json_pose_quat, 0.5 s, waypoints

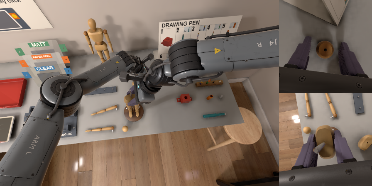R 394 7 1018, 0 48 -88, 100 1 0, 34. L 611 -110 801, 14 -51 -85, -96 -27 0, 54. Base. Camera 215 -6 1529, 36 -4 -93, -11 -99 0
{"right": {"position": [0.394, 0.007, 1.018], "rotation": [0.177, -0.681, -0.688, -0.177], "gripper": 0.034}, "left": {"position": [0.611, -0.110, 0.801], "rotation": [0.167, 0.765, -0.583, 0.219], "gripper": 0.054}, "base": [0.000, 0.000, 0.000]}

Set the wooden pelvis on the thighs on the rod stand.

{"right": {"position": [0.395, 0.007, 0.992], "rotation": [0.176, -0.681, -0.688, -0.178], "gripper": 0.000}, "left": {"position": [0.612, -0.110, 0.801]}}
